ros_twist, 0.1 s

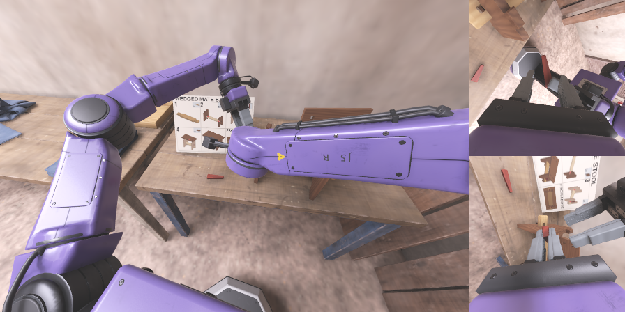R 471 89 297, 72 18 -67, 64 19 74, 11. L 524 101 323, -39 -48 -79, -62 -50 61, 50. Base. Head 16 46. Camera 128 23 621, 67 20 -72, 28 -96 0

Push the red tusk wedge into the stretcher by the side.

right_twist: {linear: {x: 0.028, y: -0.175, z: 0.050}, angular: {x: 0.11, y: 0.41, z: 0.24}}
right_gripper: {position: 0.000}
left_twist: {linear: {x: -0.019, y: 0.020, z: 0.016}, angular: {x: -0.38, y: -0.25, z: -0.45}}
left_gripper: {position: 0.050}
cmd_vel: {linear: {x: 0.000, y: 0.000}, angular: {z: 0.00}}
head: {pan: 0.00, tilt: 0.00}
